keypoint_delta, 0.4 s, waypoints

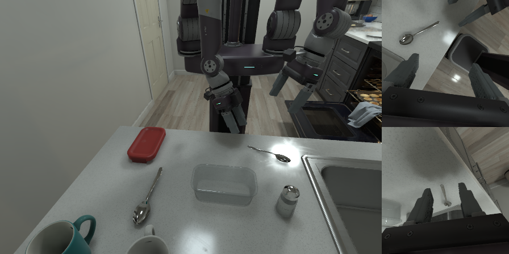R 145 389 545, 39 87 -30, 62 0 78, 48. L 279 298 548, -32 95 0, -21 -8 97, 94. Camera 450, -3 58 82, 100 5 0

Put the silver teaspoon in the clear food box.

R522496477 L500500500499500500499500500
